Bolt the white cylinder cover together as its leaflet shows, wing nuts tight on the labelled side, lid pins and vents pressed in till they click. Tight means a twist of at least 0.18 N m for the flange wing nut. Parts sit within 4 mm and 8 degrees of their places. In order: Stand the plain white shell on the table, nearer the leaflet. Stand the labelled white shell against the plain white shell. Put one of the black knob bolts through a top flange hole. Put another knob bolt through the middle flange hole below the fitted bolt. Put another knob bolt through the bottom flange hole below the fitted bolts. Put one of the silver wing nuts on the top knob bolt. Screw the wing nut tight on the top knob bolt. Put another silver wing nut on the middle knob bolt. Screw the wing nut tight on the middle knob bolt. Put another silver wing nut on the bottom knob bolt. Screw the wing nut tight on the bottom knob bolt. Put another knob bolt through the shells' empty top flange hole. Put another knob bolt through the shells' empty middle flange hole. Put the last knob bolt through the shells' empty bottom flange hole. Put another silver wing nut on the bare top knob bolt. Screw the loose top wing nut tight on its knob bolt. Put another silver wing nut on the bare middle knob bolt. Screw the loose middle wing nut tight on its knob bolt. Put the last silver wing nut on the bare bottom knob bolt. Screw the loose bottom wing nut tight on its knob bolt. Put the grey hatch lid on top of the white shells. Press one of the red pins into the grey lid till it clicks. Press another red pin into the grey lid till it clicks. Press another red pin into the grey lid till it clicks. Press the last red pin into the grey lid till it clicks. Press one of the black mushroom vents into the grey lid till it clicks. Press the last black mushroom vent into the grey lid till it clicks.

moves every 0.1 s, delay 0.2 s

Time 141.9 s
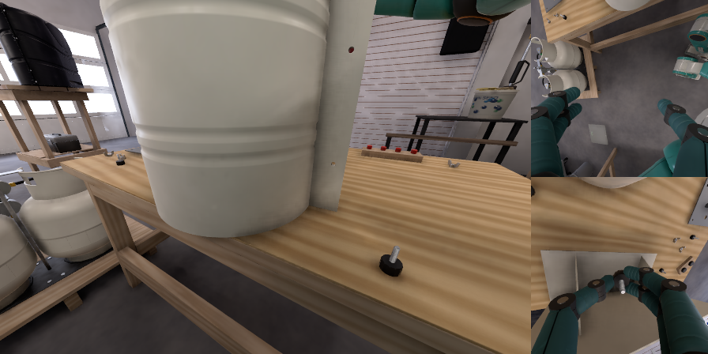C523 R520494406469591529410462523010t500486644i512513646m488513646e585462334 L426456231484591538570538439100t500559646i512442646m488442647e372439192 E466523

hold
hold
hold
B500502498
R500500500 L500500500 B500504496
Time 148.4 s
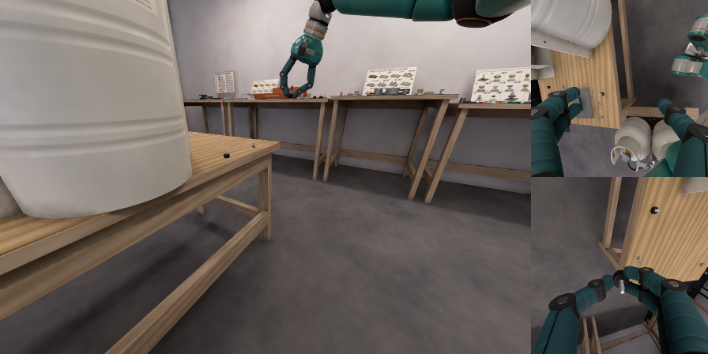C523 R520494406469591529410463523010t500486644i512513646m488513646e584462335 L426456231484591539570538439100t500559646i512442646m488442647e373439191 E466523

B499515483
B500514484
B500512486
B500510489
B500508491
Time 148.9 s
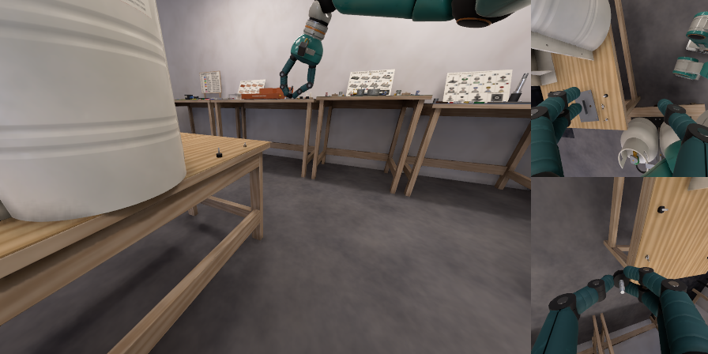C523 R520494406470591529410463523010t500486644i512513646m488513646e584462335 L426456231484591539570538439100t500559646i512442646m488442647e373439191 E466523

B500507492
B500505494
B500503496
hold
hold
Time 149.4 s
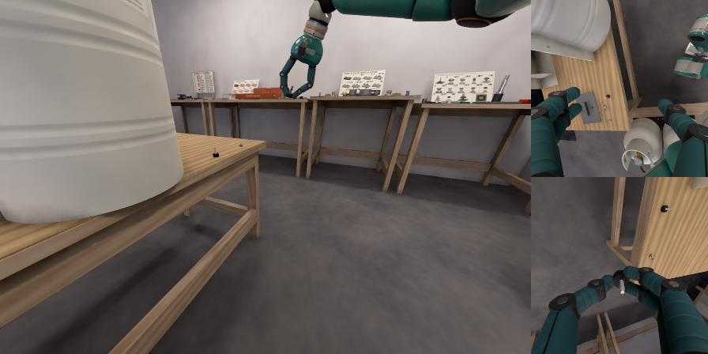C523 R520494406470591529410463523010t500486644i512513646m488513646e585462334 L426456231484591539570538439100t500559646i512442646m488442647e372439192 E466523

hold
E505498
E525489
E557474
E591459
E617447
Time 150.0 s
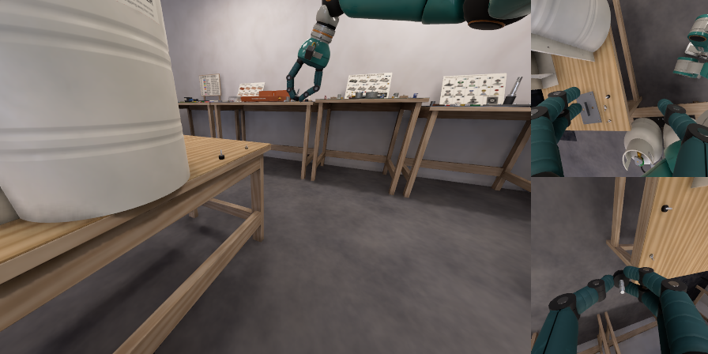C521 R530495404471591530412463528010t500486644i512513646m488513646e590463329 L427457235487591539566538435100t500559646i512442646m488442647e370440199 E469521

E628441
E625443
E605452
E573466
hold
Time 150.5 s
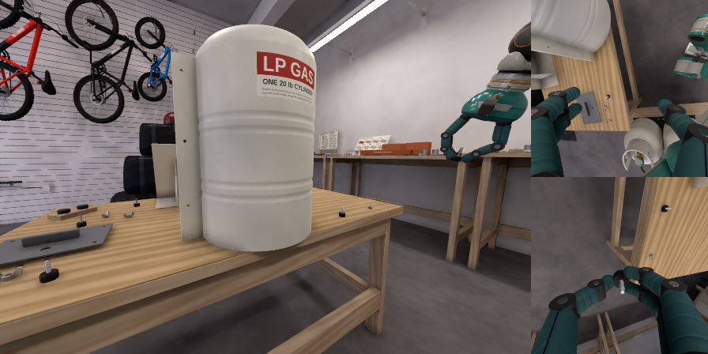C505 R630502353494591541445463575010t500486644i512513646m488513646e635470257 L447464277512591540516538409100t500559646i512442646m488442647e380447281 E505505

hold
hold
hold
hold
hold
hold
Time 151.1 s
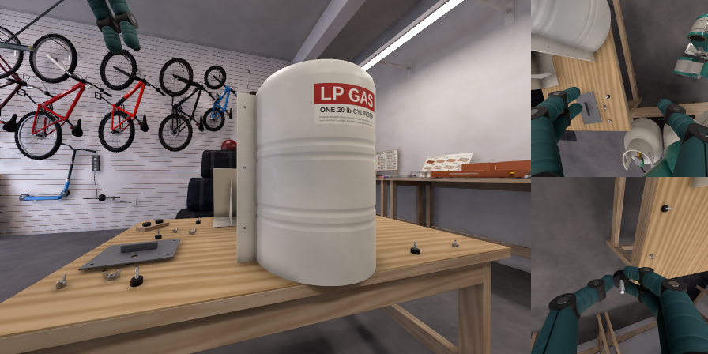C500 R652504327502591542460463584010t500486644i512513646m488513646e638472232 L458466287520591537498538407100t500559646i512442646m488442647e393449304 E516500

R496497499501496501500 L504500503497498499500t500490500i500509500m500509500e497501499
R490494497503492501500 L509501508494495497500t500486500i500512500m500512500e495502497
R482489495505486502500 L515503515490491494500i500512500m500512500e493503494
R474485493508480504500 L521505521487487491500i500512500m500512500e492504493
R466482492511475505500 L524509530486482489500i500512500m500512500e495508498
R460481491513471505500 L525512538486479487500t500497500i500512500m500512500e497512501
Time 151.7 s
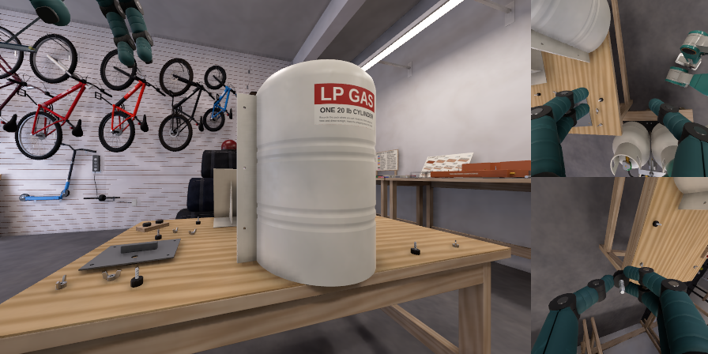C500 R646501325493588547448457574010t500486644i512513646m488513646e639471228 L463468292522594528510526404075t500547646i512454646m488454647e391450302 E516500

R457481491515472506500 L520515543489478487500t500493500i500512500m500512500e492513497
R456483492516474506500 L512519547494478489500t500491500i500505500m500505500e490511493
R455484492517476505500 L503522549501481492500t500489500i500505500m500505500e487510489
R455485493517478505500e488460484 L495524549507485495500i500501500m500501500e483507483
R455488495518481505500e488466489 L487525545513490497500t500493499i500508499m500508499e479500473
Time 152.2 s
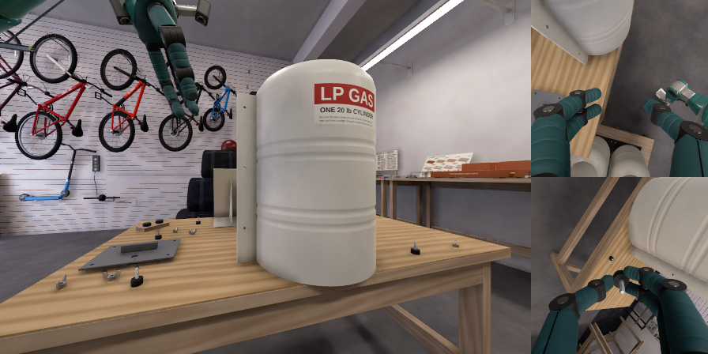C500 R623491320458571556427437526010t500486644i512513646m488513646e639463215 L473476314532592520550501413052t500538646i512469647m488469647e388456301 E516500

R454489496519483506500 L482525540516495499500t500497500i500502500m500502500
R450490496520484506500 L480523535518500501500t500491498i500506499m500506499
R446492496521486506500 L480521530518504501500t500498500i500498500m500498500
R443494497522488506500 L480519525518507501500
R442495499522490505500 L480518521519509501500
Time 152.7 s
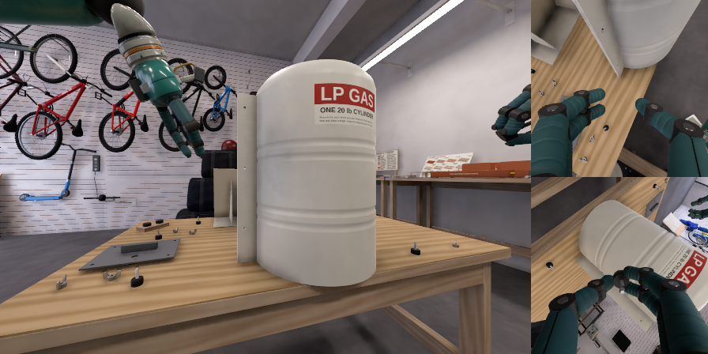C500 R595484318433545559433429478010t500486644i512513646m488513646e634449209 L464490338532583546559521422036t500527645i512475646m488475646e378454286 E516500

R442497501521492505500 L481517520519511500500
R442499502520494505500 L481517519519513499500
R440500504519497505500 L481516517519514499500
R440502505518499504500 L482515514518514498500e494505486
R440504506517500503500 L483514513517514498500
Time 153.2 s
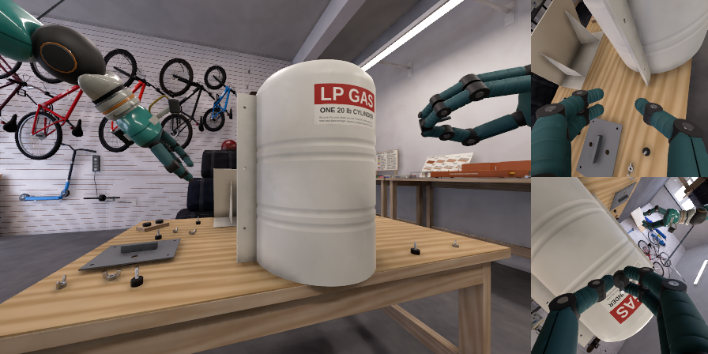C500 R562481318421513559446439442010t500486644i512513646m488513646e638459214 L453499350542563565544548424040t500529645i512472646m488472646e375441265 E516500

R440505508516502503500 L484512512516514497500
R441507510514503502500 L485513510515515497500
R442509511513504501500 L487513510515516497500
R442510513511505500500 L486514511516517496500
R442512515509505499500 L485515511516518495500
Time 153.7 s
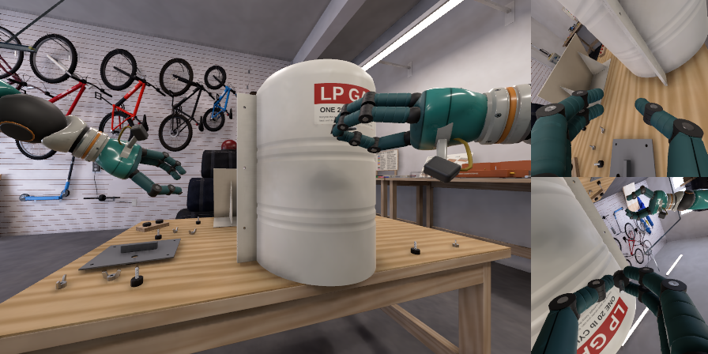C500 R529483322422491562447456427010t500486644i512513646m488513646e636493238 L445506356564540566526569433040t500529645i512472646m488472646e371449261 E516500

R444514517508506498500 L486514510516518495500
R445516518507506497500 L488512509516519494500
R446518520505505496500 L489511509515520494500
R447520523504505495500 L489511508513519494500
R450521525503505493500 L491510506512517495500
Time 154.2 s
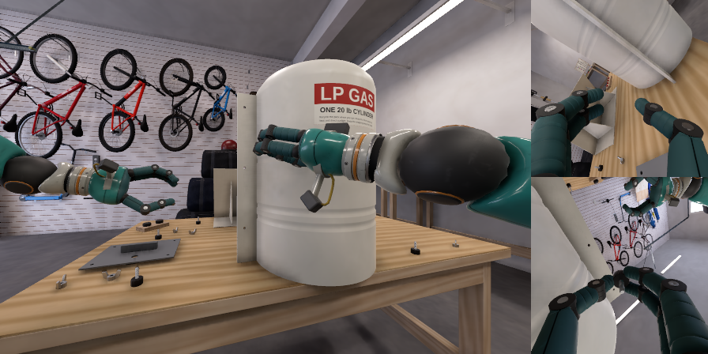C500 R498490331428482567439470427010t500486644i512513646m488513646e610519264 L438513361587515547513586450040t500529645i512472646m488472646e371458273 E516500

R452522526502504492500 L493508505510514495500
R453523529502502491500 L496505504507511496500
R456525531501501490500 L498503502504507498500
R458527533501501489500 L499501500502503499500
R460527534501500489500
